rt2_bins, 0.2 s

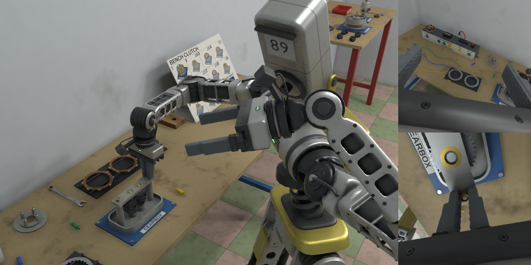R 431 -215 125, 0 0 -100, 66 -75 0, 12. L 344 260 570, 90 -31 -29, -36 -93 -11, 110. Base. Camera 453 856 956, -15 -83 -54, -98 18 -1

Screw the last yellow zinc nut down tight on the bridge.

0 128 129 128 128 128 48 255 128 128 128 128 128 128 0 128 128 128
